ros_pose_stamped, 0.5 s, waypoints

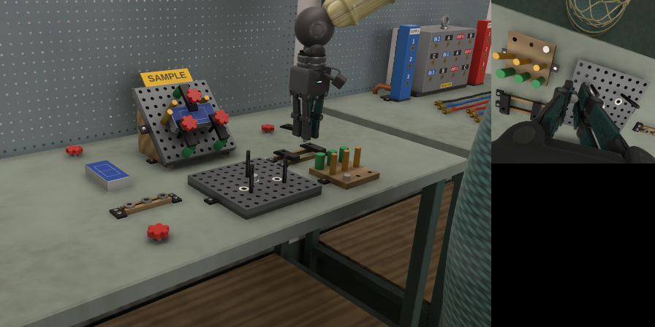R 615 77 144, 1 0 -100, -17 98 -1, 13. Base. Camera -300 753 489, 81 -46 -36, -48 -88 3
pose: {position: {x: 0.6145, y: 0.0768, z: 0.1442}, orientation: {x: -0.087, y: 0.996, z: -0.002, w: 0.006}}
gripper: {position: 0.0129}
base: {forward: 0.0000, left: 0.0000, turn_left: 0.000}

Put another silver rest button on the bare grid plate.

pose: {position: {x: 0.6300, y: 0.1371, z: 0.1261}, orientation: {x: -0.087, y: 0.996, z: 0.001, w: 0.008}}
gripper: {position: 0.0002}
